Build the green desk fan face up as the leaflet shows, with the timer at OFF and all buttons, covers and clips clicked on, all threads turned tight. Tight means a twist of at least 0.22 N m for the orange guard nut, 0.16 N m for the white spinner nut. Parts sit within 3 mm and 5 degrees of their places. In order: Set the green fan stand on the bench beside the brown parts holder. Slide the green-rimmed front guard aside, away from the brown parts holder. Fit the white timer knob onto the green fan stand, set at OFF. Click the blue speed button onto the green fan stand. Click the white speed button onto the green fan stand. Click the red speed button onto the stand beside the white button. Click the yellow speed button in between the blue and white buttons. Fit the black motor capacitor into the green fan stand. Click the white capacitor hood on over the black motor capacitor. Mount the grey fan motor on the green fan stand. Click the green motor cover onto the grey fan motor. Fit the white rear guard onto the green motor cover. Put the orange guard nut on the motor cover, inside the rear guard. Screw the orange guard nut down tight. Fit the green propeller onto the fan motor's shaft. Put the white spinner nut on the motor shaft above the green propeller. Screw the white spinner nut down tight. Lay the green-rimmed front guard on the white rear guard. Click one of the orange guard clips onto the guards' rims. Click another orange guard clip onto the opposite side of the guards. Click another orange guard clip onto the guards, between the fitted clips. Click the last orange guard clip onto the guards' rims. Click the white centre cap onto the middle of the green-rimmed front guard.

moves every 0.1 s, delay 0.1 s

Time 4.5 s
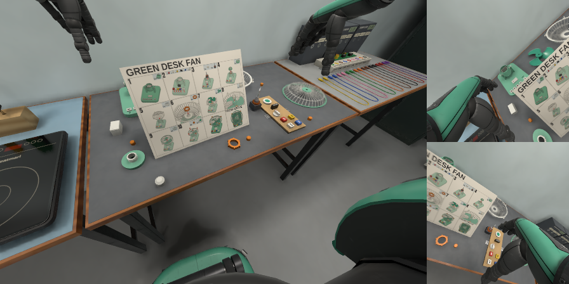C549 R560537352500600500471500596096t515488623i521606624m504606625r487607622l472604602e619519269 L431533347500600501530501405096t515512623i521394624m504394625r487393622l472396602e396527263

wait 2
Li501500500r500511501l500502501
Li502500500m501500500r500542494l502524507
Li502500500m502500500r502563467l506554496
Lr503549448l507560468
Ll505537455
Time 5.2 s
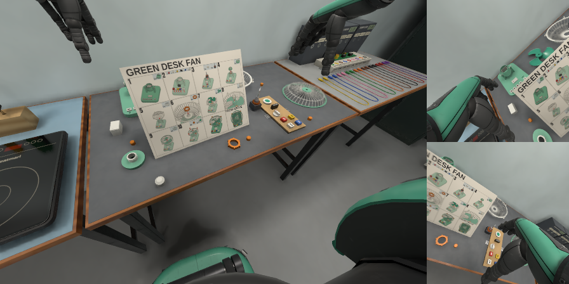C549 R560537352500600500471500596096t515488623i521606624m504606625r487607622l472604602e619519269 L431533347500600501530501405096t515512623i523394624m506394625r489458589l477452596e396527263

Lr501503481l501510466
Ll500500486
Li501502501r500500495l500499494
Lt500495501i500508501m500505500
Li500507501
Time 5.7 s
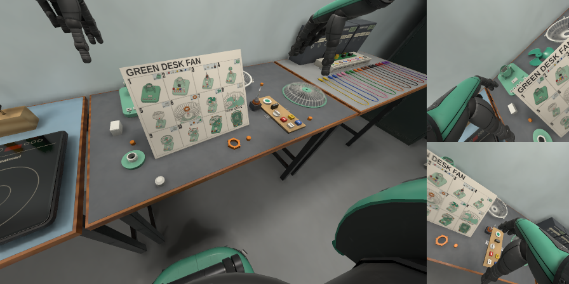C549 R560537352500600500471500596096t515488623i521606624m504606625r487607622l472604602e619519269 L431533347500600501530501405096t515511623i524398625m506395625r490460567l479461560e396527263

Lt500496501i500505500m500505500
Lt500496501m500505500
Lt500483502i500507501m500507500r500499499l500500499
Lt500497500i500499500m500502500r500499500l501500500
Lt500502499i500498500
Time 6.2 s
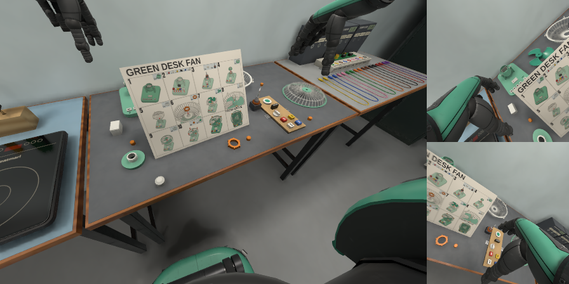C549 R560537352500600500471500596096t515488623i521606624m504606625r487607622l472604602e619519269 L431533347500600501530501405078t515498626i523406626m506404625r490460566l479461559e396527263

B500496502
B498486507
B497473514
B496464518
B496460519
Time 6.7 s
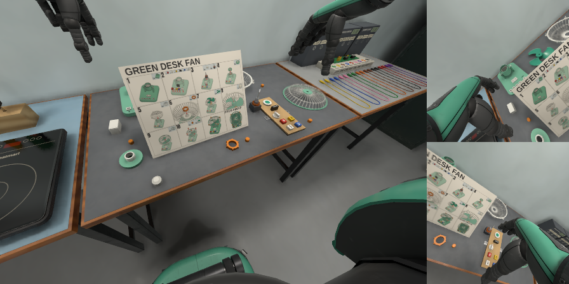C549 R560537352501600500470500596096t515488623i521606624m504606625r487607622l472604602e619519268 L431533347501600501530501405086t515504624i524403626m506403625r490459566l479461560e396527264

R503501501500500501500 B496464518
L498500500499500500500 B497473514
B499487507
B502497502
B507499501
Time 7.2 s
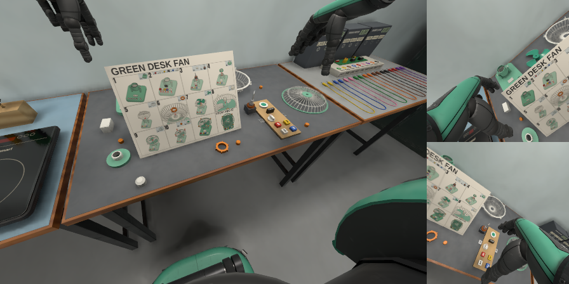C549 R560537352499600500471500596096t515488623i521606624m504606625r487607622l472604602e618520269 L431533347499600500530500405086t515504624i524403626m506403625r490459566l479461560e395527263

B513497503
B519494504
L504501504 B524491504
B529489505
B533489506
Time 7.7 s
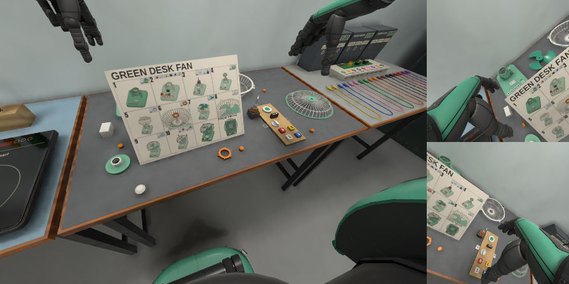C549 R560537352500600500471500596096t515488623i521606624m504606625r487607622l472604602e619520267 L431533347500600500530500405086t515504624i524403626m506403625r490459566l479461560e396527262

B536489507
B538488508
B540487508
B540487508
B540487507
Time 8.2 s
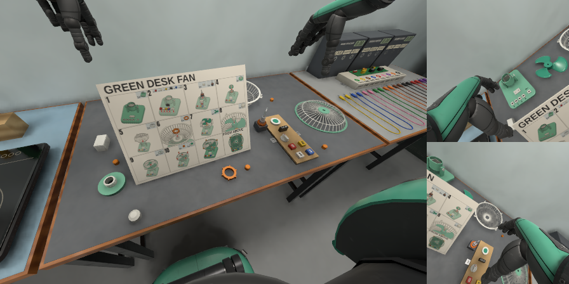C549 R560537352500600500471500596096t515488623i521606624m504606625r487607622l472604602e619520269 L431533347500600500530500405086t515504624i524403626m506403625r490459566l479461560e396527263

B539487507
B537488507
B533489507
B530490506
B526492505
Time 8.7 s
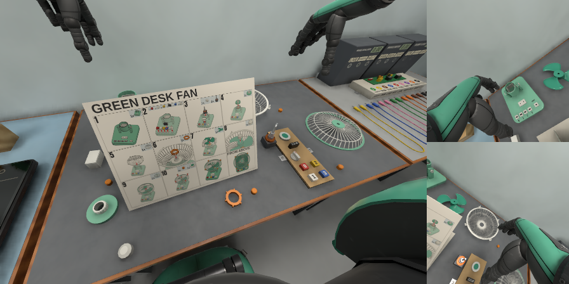C549 R560537352500600500471500596096t515488623i521606624m504606625r487607622l472604602e620520266 L431533347500600500530500405086t515504624i524403626m506403625r490459566l479461560e396527261

B520494504
B514495503
B509497502
hold
hold
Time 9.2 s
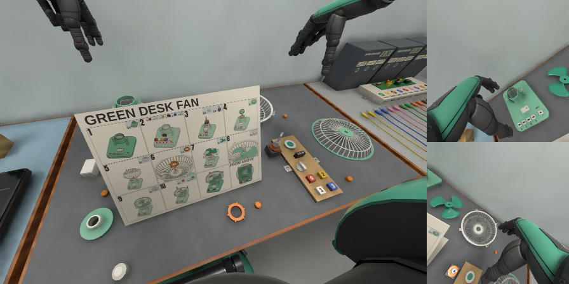C549 R560537352500600500471500596096t515488623i521606624m504606625r487607622l472604602e619520268 L431533347500600500530500405086t515504624i524403626m506403625r490459566l479461560e396527263

hold
hold
hold
L497511509500502500500
L492523517500505500500
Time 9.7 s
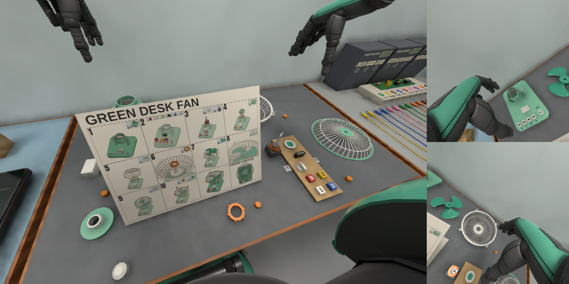C549 R560537352500600500471500596096t515488623i521606624m504606625r487607622l472604602e619520269 L431534348500600500529500404086t515504624i524403626m506403625r490459566l479461560e396528263

L489533523500508500500
L488536525500509500500
L488539527500511500500
L488539527501512500500
L487539527501512500500
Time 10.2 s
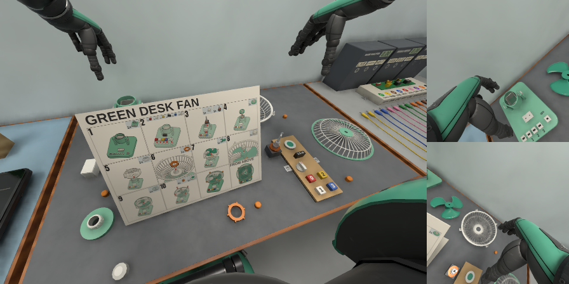C549 R560537352500600500471500596096t515488623i521606624m504606625r487607622l472604602e619520269 L425553362500600499512499401086t515504624i524403626m506402625r490459566l479461560e398536265

L487539526501512500500
L488540525501511500500
L489540524501510500500
L491539520501509500500e512509507
L494536514501507500500
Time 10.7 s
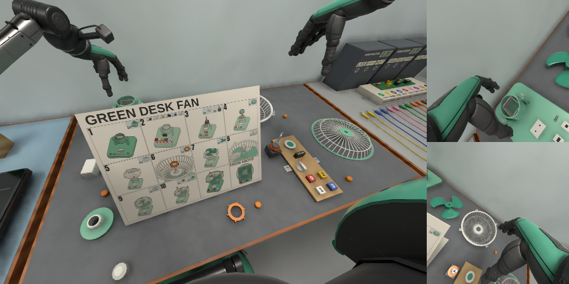C549 R560537352500600500471500596096t515488623i521606624m504606625r487607622l472604602e619520269 L419574374500600499493499400086t515504624i524403626m506402625r490459566l479461560e404543269

L496528507501504500500
L499519502
L500508500
hold
L500499500
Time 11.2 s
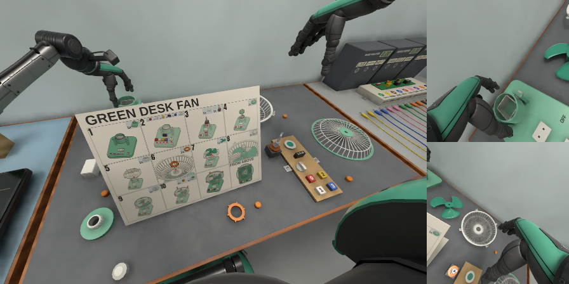C549 R560537352500600500471500596096t515488623i521606624m504606625r487607622l472604602e619520269 L418583376500600500489500401086t515504624i524403626m506402625r490459566l479461560e405546269

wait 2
L500503501
L501507501
L501515501500500499500
L501520500
L500524500
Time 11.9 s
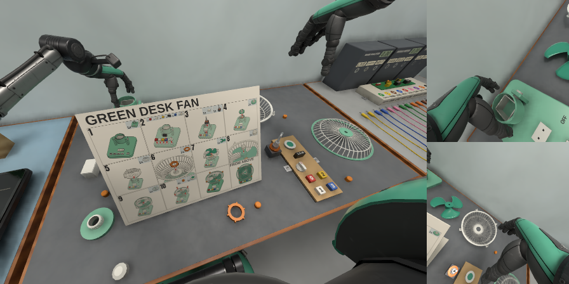C549 R560537352500600500471500596096t515488623i521606624m504606625r487607622l472604602e619520269 L418587377500600500489500401086t515504624i524403626m506402625r490459566l479461560e406548269

L500522500
L500514500
hold
hold
Lt500497500i500502500m500503500
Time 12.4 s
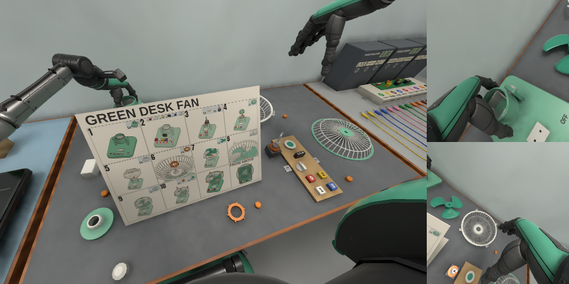C549 R560537352500600500471500596096t515488623i521606624m504606625r487607622l472604602e619520269 L418595377501600500489500401086t515504624i524403626m506402625r490459566l479461560e407551269

Lt500495500i500504500m500505500
Lt500495500m500505500
Lt500495500i500503500m500505500
Lt500495500i500503500m501505500
Lt500495500i500503500m501505500
Lt500495500i500503500m500505500
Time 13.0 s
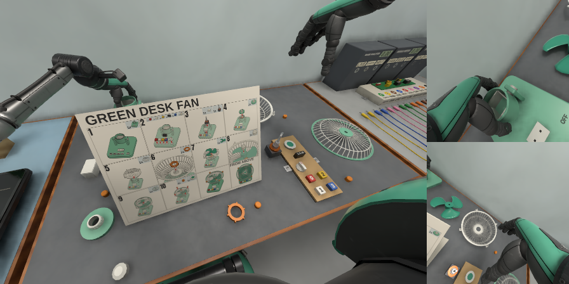C549 R560537352500600500471500596096t515488623i521606624m504606625r487607622l472604602e619520269 L418594377501600500489500401072t515496624i523408626m506410625r490459566l479461560e407551269

Lt499500500i500503500m500505500
Lt500501500i500503500m500505500
Li500503500m500499500
Li500504500m500499500
hold
Lt500499500i500499500m500501500
Lt501475498i499510499m500512498r500500498l500500499
Lt503453490i499522498m499523495r500500497l500500497
Lt506439478i498532494m499530490
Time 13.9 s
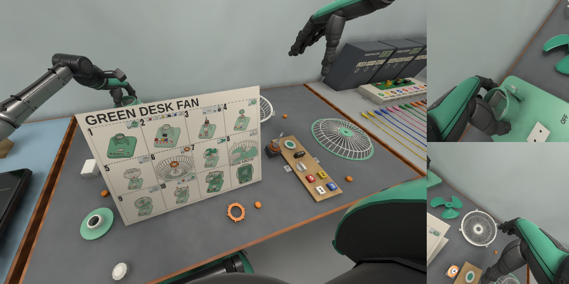C549 R560537352500600500471500596096t515488623i521606624m504606625r487607622l472604602e619520269 L418595377500600500489500401063t515493624i523414625m506415625r490459565l479461559e407551269

Lr500500497l501500497
L500495500t506439476i497534493m499532490r500500497
L500491500l501500498
L500487500r500500497l500500498
L500483500
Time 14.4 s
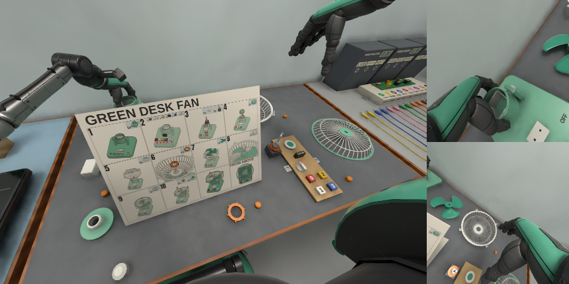C549 R560537352500600500471500596096t515488623i521606624m504606625r487607622l472604602e620520268 L418594376500600499489499401061t515492625i523415625m505416625r491460561l480461555e407550268

Lr499500497l500500498
L502486499
hold
L501492499r500499498l500499499
hold
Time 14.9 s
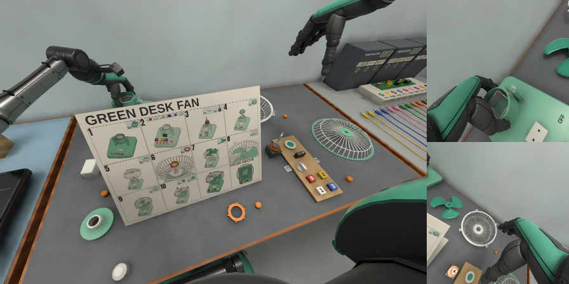C549 R560537352500600500471500596096t515488623i521606624m504606625r487607622l472604602e620520268 L418590377500600501489501401061t515491625i523415626m505416625r490460558l479461553e406549269

hold
L501493498t505440476r500498499l500499499
L501493497
hold
L501495497498500500500
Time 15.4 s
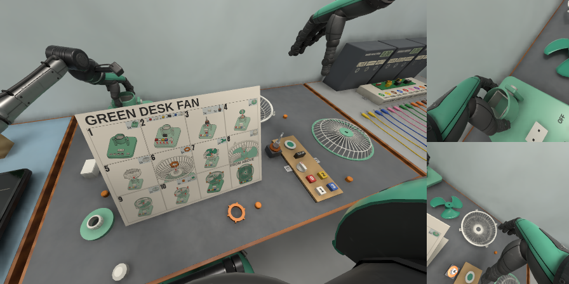C549 R560537352500600500471500596096t515488623i521606624m504606625r487607622l472604602e620520268 L418590376500600501489501401061t515491625i523415626m505416625r490458556l478459551e406549268

L501495498
hold
Rm500499500
Ri498500500m500488501r500494501l500499500
Ri496500500m500457488r500467498l502482507
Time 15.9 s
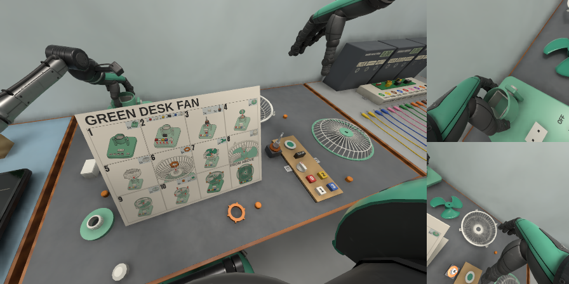C549 R560537352500600500471500596096t515488623i521606624m504605625r487606622l472604602e620520268 L418590376500600500489500401061t515491625i523415626m505416625r490457556l478459551e406549268

Ri495500500m502443464r502439474l505451500
Rm502458455r502446453l507438474
Ri498500500m502482467r504472453l505458452
Rl503486463
Rm500498493r500499492l500502483
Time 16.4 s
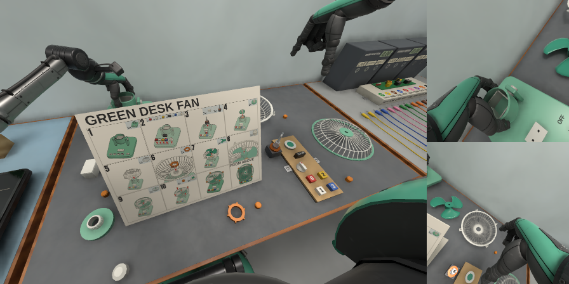C549 R560537352500600500471500596072t515488623i516604624m506545582r490541578l478538579e620520268 L418590376500600500489500401061t515491625i523415626m505416625r490457556l478459551e406549268

Rr500500498l500501496
Rm500500497r500501496l501500496 L501486498
L501468498
Rr500500498 L501450498e497478502
Rr500500499 L503440497e498474502
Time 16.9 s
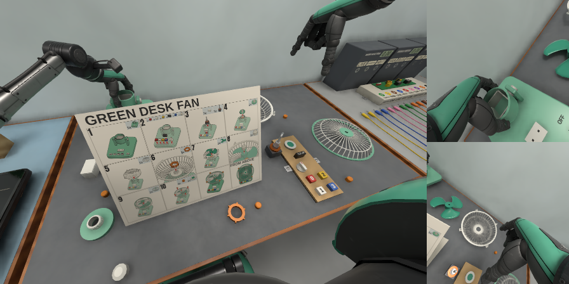C549 R560537352500600500471500596072t515488623i515606624m506543575r490540567l479539560e620520268 L418586376500600500489500401061t515491625i523415626m505416625r490457556l478459551e406548268

L504438495e501473503
L506436494e503472503
L507437492e505471502
L509438490e506472501
L512438488e506472500
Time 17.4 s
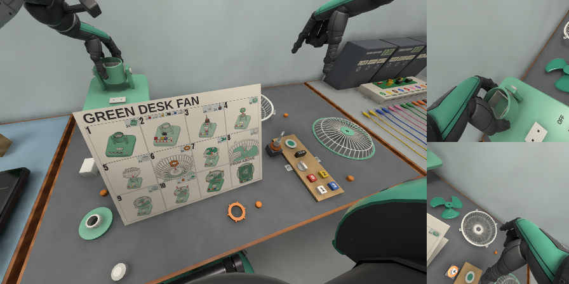C549 R560536351500600500471500596072t515488623i515606624m506544574r490540566l479539559e620519268 L420556374500600500489500401061t515491625i523415626m505416625r490457556l478459551e405534270

L516442484e505474499
L520445480e503476497
Re502497500 L524448475e501479495
Re502497499 L528456470e498485494
L534462465e497485493
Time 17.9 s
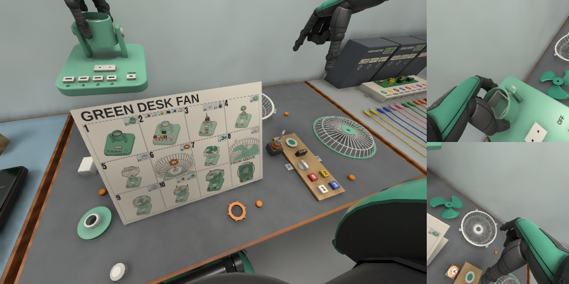C549 R560536351500600500471500596072t515488623i515606624m506544574r490540566l479539559e620518268 L430527364500600500489500401061t514491625i523415626m505416625r490457556l478459551e406520269

L537474461
L539476461
L536484463
L530495469
L520501479
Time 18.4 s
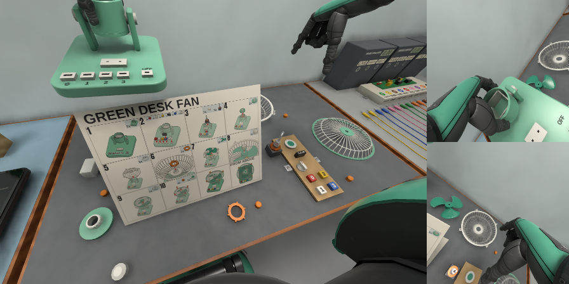C549 R560537351500600500471500596072t515488623i515606624m506544574r490540566l479539559e620519268 L447517347500600500489500401061t514491625i523415626m505416625r490457556l478459551e403519267

L509501490
hold
hold
hold
hold
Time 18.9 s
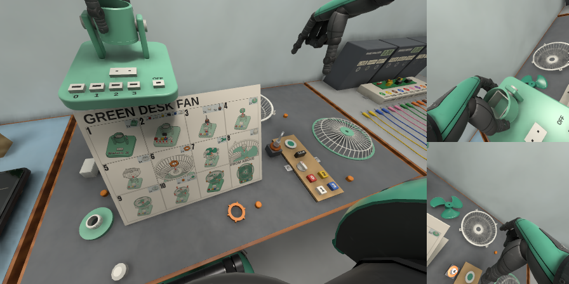C549 R560536351500600500471500596072t515488623i515606624m506544574r490540566l479539559e620519268 L452519342500600500490500401061t514491625i523415626m505416625r490457556l478459551e402520267

hold
hold
hold
L501495499 B500498500
B500491500
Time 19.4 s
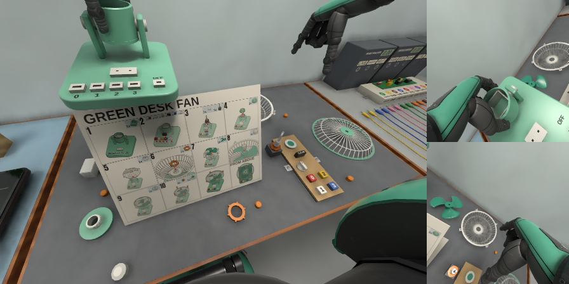C549 R560536351500600500471500596072t515488623i515606624m506544574r490540566l479539559e620519268 L452519342500600500489500401061t514491625i523415626m505416625r490457556l478459551e403520267

B499481500
L504495499 B499469500
B499460500
B499453500
B499449500
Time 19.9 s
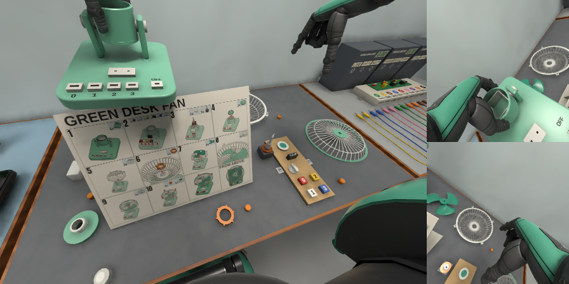C549 R560536352500600500471500596072t515488623i515606624m506544574r490540566l479539559e620519268 L453519342501600500489500401061t513491625i523415626m505416625r490457556l478459551e403520267

B499446500
B499447500
B499450500
B499456500
B499463500
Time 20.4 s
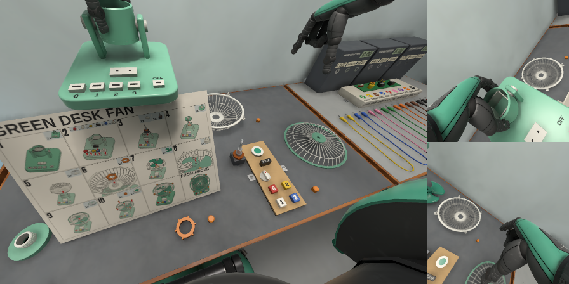C549 R560537351500600500471500596072t515488623i515606624m506544574r490540566l479539559e621519269 L453519342500600500489500401061t514491625i523415626m505416625r490457556l478459551e404520268

B499473500
B499483500
hold
hold
hold
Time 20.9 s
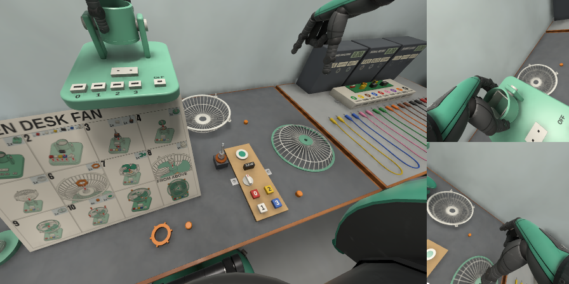C549 R560537351499600500471500596072t515488623i515606624m506544574r490540566l479539559e619519268 L453519342500600500489500401061t514491625i523415626m505416625r490457556l478459551e402520267

hold
hold
hold
hold
hold
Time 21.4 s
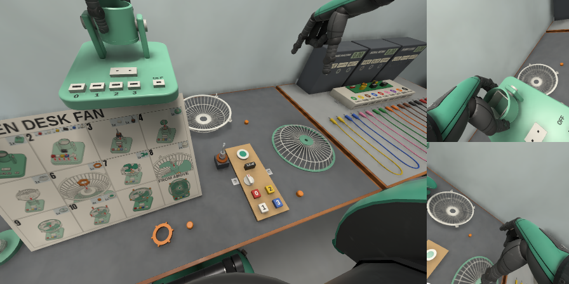C549 R560537351500600500471500596072t515488623i515606624m506544574r490540566l479539559e619519268 L453519342500600500489500401061t514491625i523415626m505416625r490457556l478459551e402520267

hold
R506510497t500504501i500497501
R513522496500501500500t500509502i500491502e497571519 Le502497500
R517533496t500511501i500489501e490586517
R523541496500503500500t500512500i500488499e485579504
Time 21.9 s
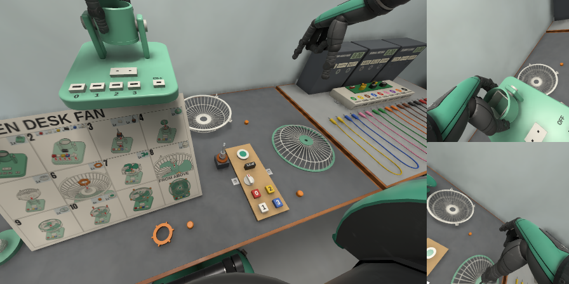C549 R562540351500600500471500596065t515492624i515601625m506544574r490540566l479539559e620533272 L453519342500600500489500401061t514491625i523415626m505416625r490457556l478459551e403520267

R525546494499504499500t500510495i500489492
R526547492499504499500t500510489i500488485
R526547492500504499500t500508489i500496492
R527547493500504499500t500502494i500497493
R526547493500503499500t500502496i500499498
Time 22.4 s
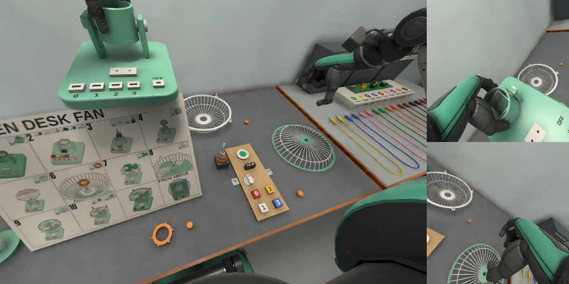C549 R574563349499600500476500597037t516510615i515582613m506544574r490540566l479539559e612567267 L453519342500600500489500401061t514491625i523415626m505416625r490457556l478459551e403520267

R525547493500503500500t500506498i501493497m500500499r500500499l500500499
R524547494500504500500t500502496i500500499m501500500r500500499l500500501
R523547494500504499500t500504499i500496499m500500499l500501500
R520546495500503499500t499499498i499503500m500500501r500500501l500500501
R516544495t500499499
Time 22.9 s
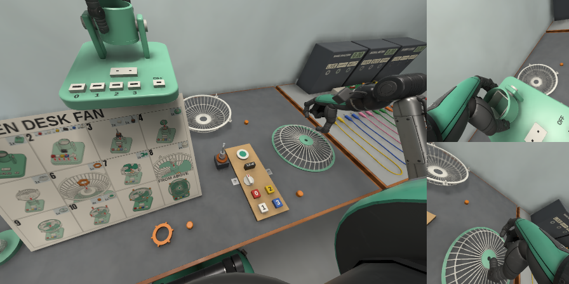C549 R587588346499600500482500598031t516515610i516578610m506544574r490540566l479539559e606582251 L453519342500600500489500401061t514491625i523415626m505416625r490457556l478459551e403520267

R511536497500502500500t500498499
R505524498
R501513499m500500499
hold
Rr500500499
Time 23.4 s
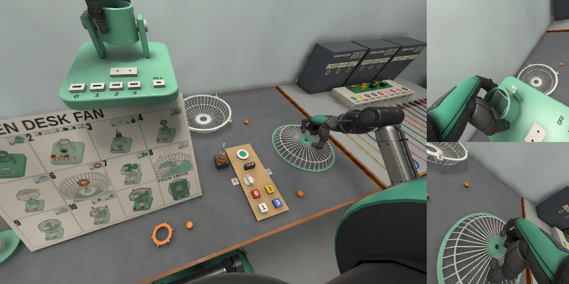C549 R592605345500600500485500599033t515514609i515580610m506544574r490540567l479539560e602586243 L453519342500600500489500401061t514491625i523415626m505416625r490457556l478459551e403520267

hold
hold
hold
Li497535492m501532490l500499500
R501498498
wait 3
R504503504
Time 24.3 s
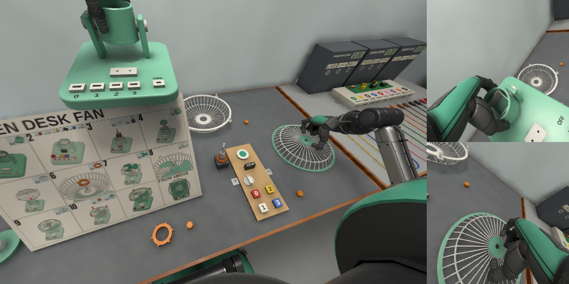C549 R592604345500600500485500599033t515514609i515580610m506544574r490540566l479539560e602586243 L453519342500600500489500401061t514492625i522415626m506416625r490457556l478458551e403520267

R508506507500499500500
R506508506
R503509502
R501510499
R500509498
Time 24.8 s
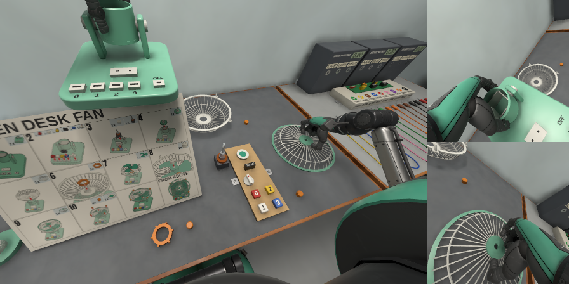C549 R594608347500600499484501599033t515514609i515581610m506544574r490540566l479539560e602586244 L453519342500600500489500401061t514491625i522415626m506416625r490457556l478458551e403520267

R500506498
Rt501503498i501497498
Rt501505498i501494498
R500505499t501505498
Rt501512498i502488497m500500499r500500499l500500499
